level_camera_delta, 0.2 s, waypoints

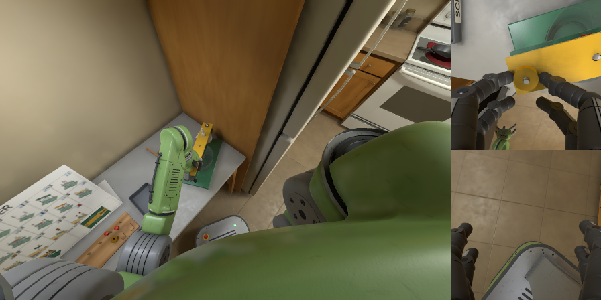R 313 1095 -168, 37 88 -29, -49 -8 -87, 126, tips 18 -74 147, 18 74 147, -18 74 147, -18 -74 147. L -147 628 252, 0 100 0, 50 0 87, 28, tips 19 22 146, 18 -22 147, -18 -22 146, -18 22 147. Base. Head -20 60. Camera 1661, 0 87 50, 100 0 0

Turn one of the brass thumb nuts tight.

R499500500501500500500i500500500m500500500r500500500 L485500508500500500499i500500500m500501500 B500500500
